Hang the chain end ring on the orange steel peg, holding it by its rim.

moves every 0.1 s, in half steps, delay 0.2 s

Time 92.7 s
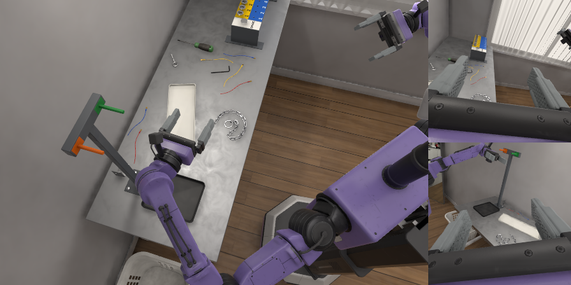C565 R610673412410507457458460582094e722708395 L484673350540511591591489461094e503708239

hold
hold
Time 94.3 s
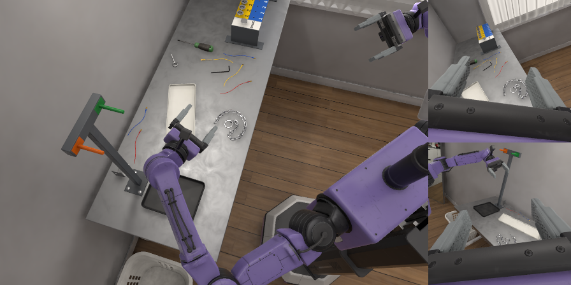C565 R610673412410507457458460582094e722708395 L488691360543528586573545448088e500707244

L510550527508522547497
L510550527509522546500
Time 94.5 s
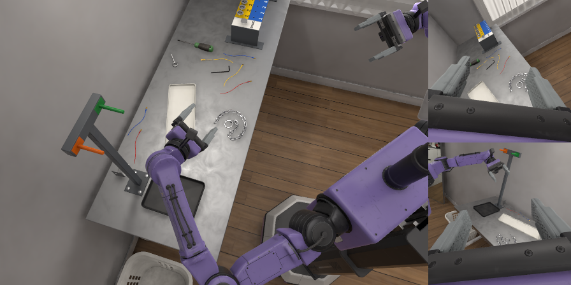C565 R610673412410507457458460582094e722708395 L488695362544532584563556446088e500706245

L510550527509524546497
L510550527509524546500
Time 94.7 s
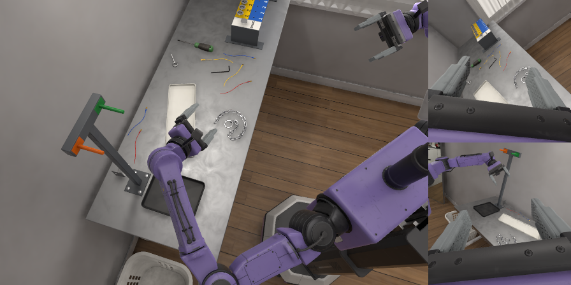C565 R610673412410507457458460582094e722708395 L489699364544536582551565444086e499706247

L510550527509526546500
L510550527509526546500
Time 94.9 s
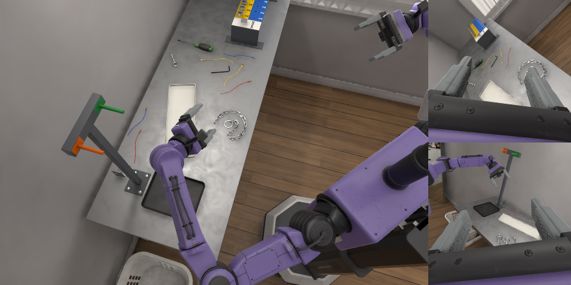C565 R610673412410507457458460582094e722708395 L490703366544540580539572443083e498705248

L510550527507528545500
L509550526507528545500
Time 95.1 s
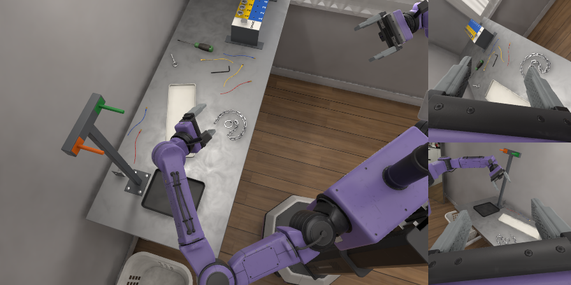C565 R610673412410507457458460582094e722708395 L491707368545543578525578442083e497705250

L509550526509530543497
L509550526509530543500
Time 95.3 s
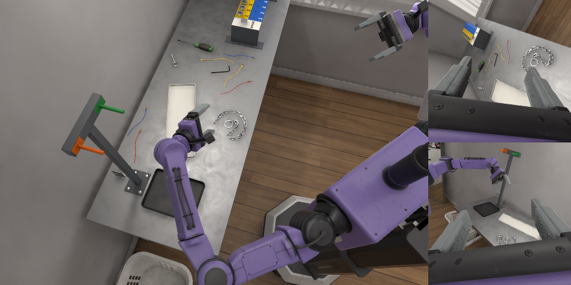C565 R610673412410507457458460582094e722708395 L492711371545547576511581443083e496704252

L510550527510530541500
L511550525510532541500
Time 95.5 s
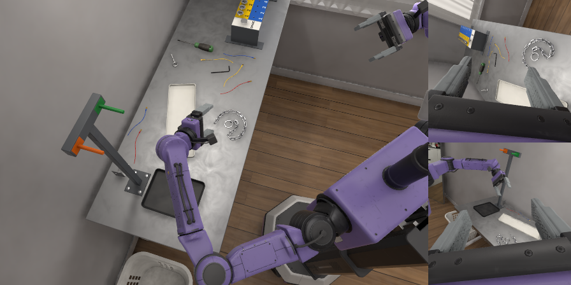C565 R610673412410507457458460582094e722708395 L492715373545551573496583444080e495703255

L511550525510532541497
L510550527508534540500
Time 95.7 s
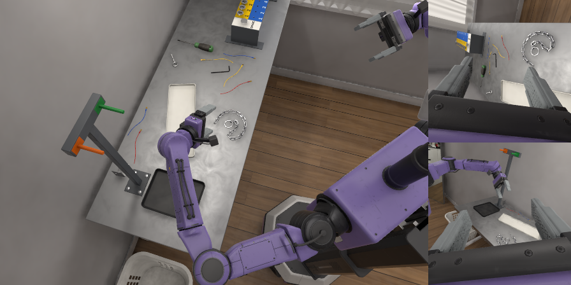C565 R610673412410507457458460582094e722708395 L493719375545554571482583448080e494703257

L509548526509534539500
L509550526509534539500
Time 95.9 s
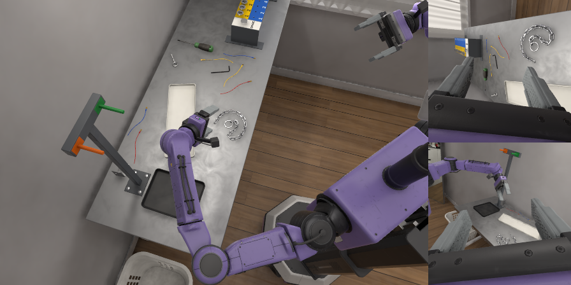C565 R610673412410507457458460582094e722708395 L494723377545558568468582452077e493703260

L511550525509536539500e490508537
L509548526508536537500
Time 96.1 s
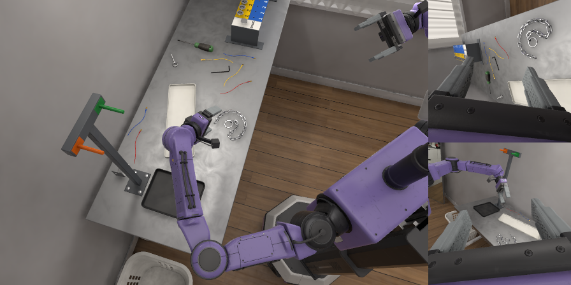C565 R610673412410507457458460582094e722708395 L495727379545561565455579458077e493702263

L510548527509538536497
L509548526509538536500
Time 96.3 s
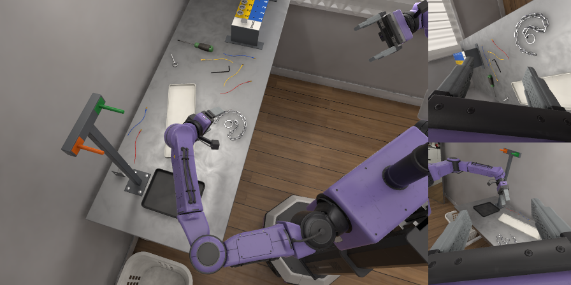C565 R610673412410507457458460582094e722708395 L495731381544564563443574465077e492703265

L509550526509538536500
L510550524508538533500
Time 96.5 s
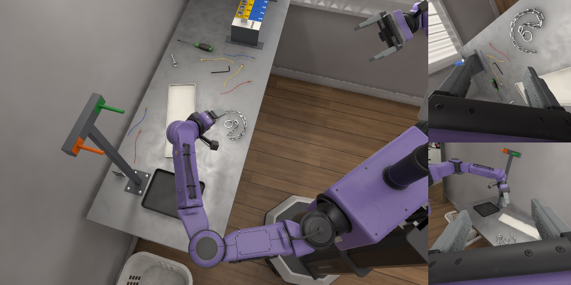C565 R610673412410507457458460582094e722707395 L496735383544567559433569473074e491703269

L511550525508540533500
L509548526508540533500
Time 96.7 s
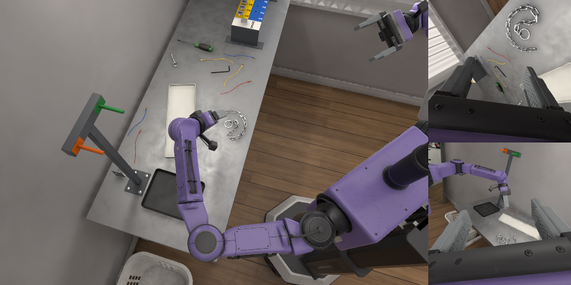C565 R610673412410507457458460582094e722707395 L497739385544570557424562482074e491704272

L509550526508542533496
L509548526508542530500
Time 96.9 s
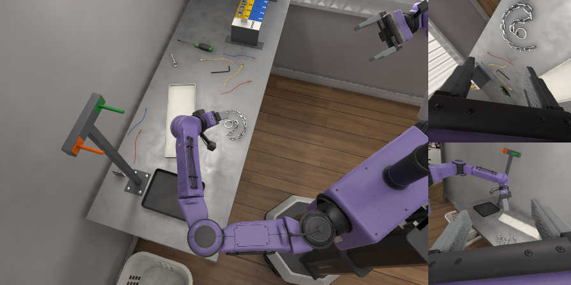C565 R610673412410507457458460582094e722707395 L498743387543572553417555492074e490704276

L511548525508544530500
L510548524508544530500
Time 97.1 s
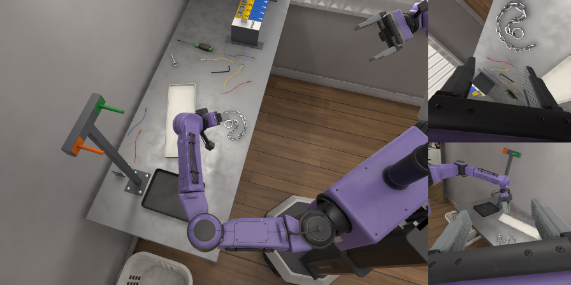C565 R610673412410507457458460582094e722707395 L498747389543575550412548503070e490705279

L509548526507544527500
L509548526507544527500e503520547
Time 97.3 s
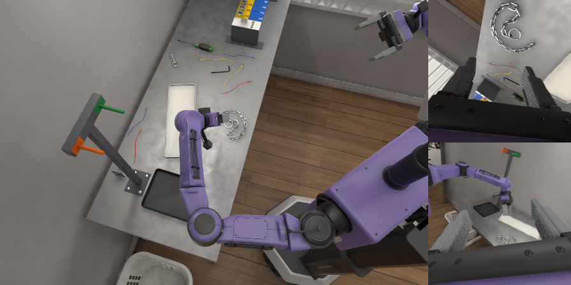C565 R610673412410507457458460582094e722707395 L499751391542578547410540515070e490705283

L509550526507544527497
L509548526507546525500
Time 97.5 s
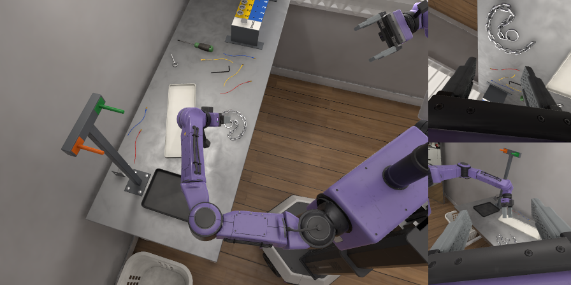C565 R610673412410507457458460582094e722707395 L500754393542580543409532527070e490706287

L510548524507546525496
L509548526507546525500
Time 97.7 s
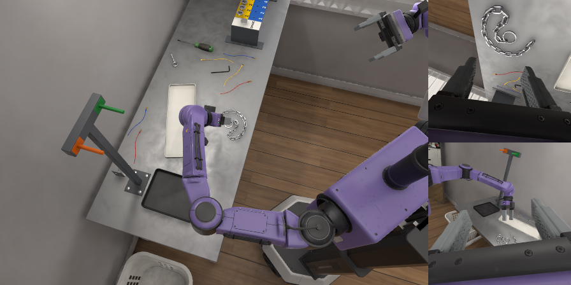C565 R610673412410507457458460582094e722708395 L501758395541582540411525539070e491708291

L510546524506544522500
L507534517504532515500
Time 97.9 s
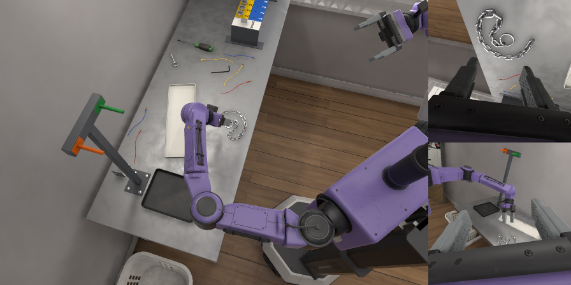C565 R610673412410507457458460582094e722708395 L501762397540584536416519550066e491709295

hold
L500506503502508504500
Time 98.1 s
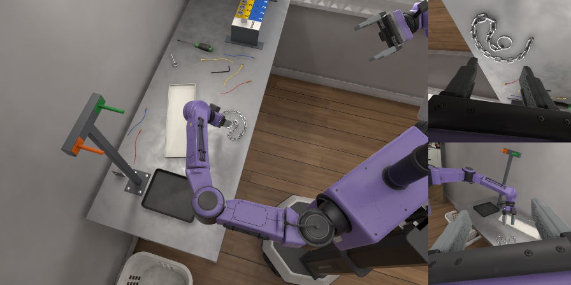C565 R610673412410507457458460582094e722708395 L502766399539586533422512561066e492710299

hold
L500500500
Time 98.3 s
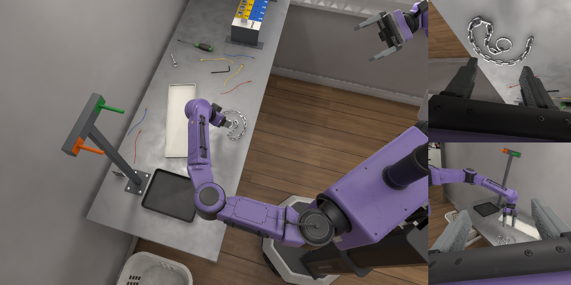C565 R610673412410507457458460582094e722708395 L503768401539587530426510566066e493711301

hold
L500502503499502502500
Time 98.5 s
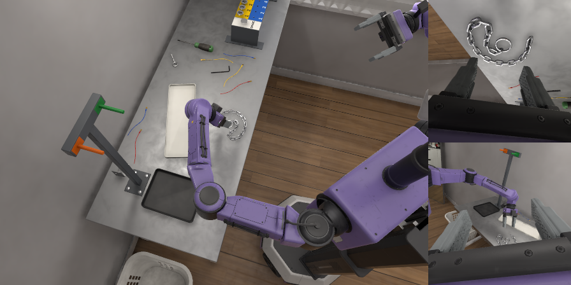C565 R610673412410507457458460582094e722708395 L502768401538587530427509567066e493711301

L504514508501514506500
L506528516503530512497
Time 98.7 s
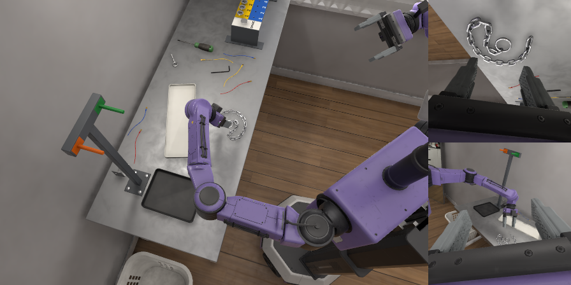C565 R610673412410507457458460582094e722708395 L502768401538587531427509568066e493711301

L508540520506542516500
L508544523504544518500
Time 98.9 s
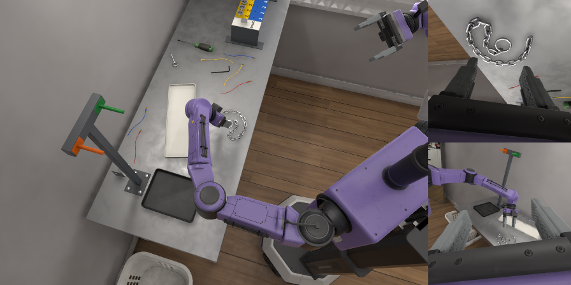C565 R610673412410507457458460582094e722708395 L503769401538588530428508569066e493711302

L506534516502532514500
L503520510501518508500
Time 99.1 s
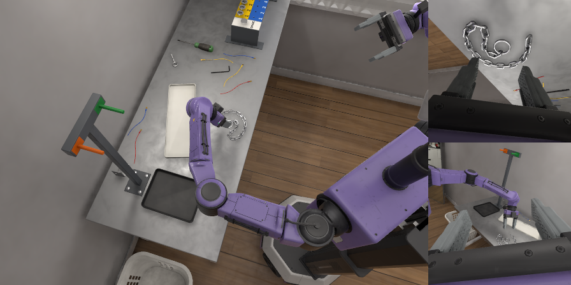C565 R610673412410507457458460582094e722708395 L503772403538589527436504576063e494712305

hold
hold
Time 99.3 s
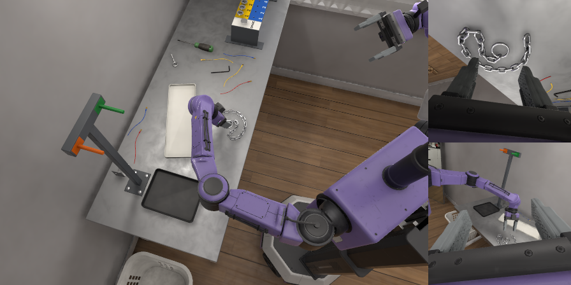C565 R610673412410507457458461582094e722708395 L504775404537590523444501583063e496714309

hold
hold
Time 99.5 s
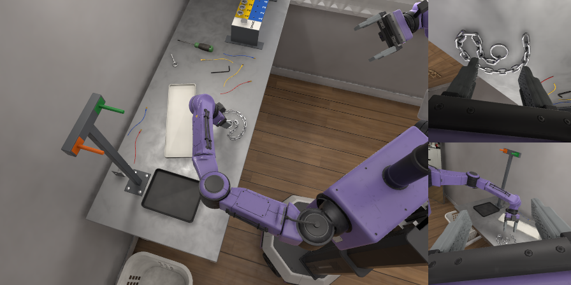C565 R610673412410507457458460582094e722708395 L504776405536591523447500585063e496714310

L516524512500486500488e502514501
L532550520500472500482e503524502
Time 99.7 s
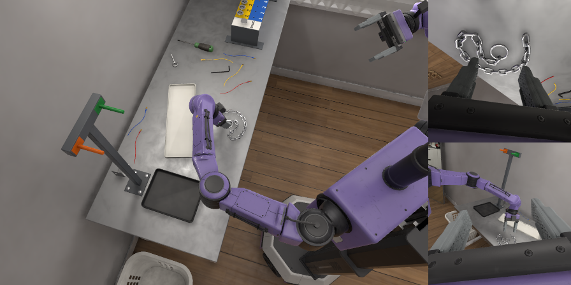C565 R610673412410507457458460582094e722708395 L504776405536591523447500585063e496714310

L540566524500468500500
L534566522500472500500
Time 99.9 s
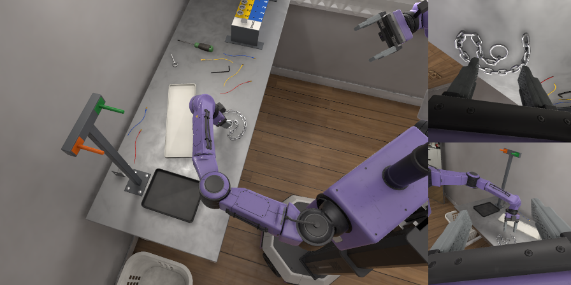C565 R610673412410507457458460582094e722708395 L504777405536591523446500584052e497714310

L524558515501482498500
L514548508
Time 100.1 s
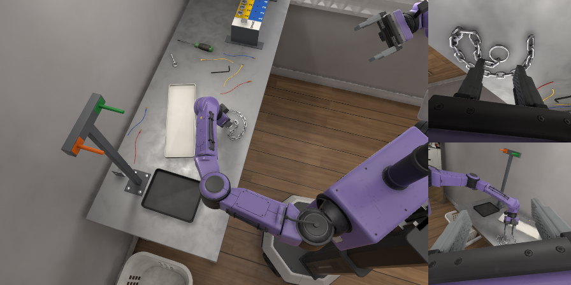C565 R610673412410507457458460582094e722708395 L507782407533591526438500579045e497717311

L505530503
L502516501500498500500
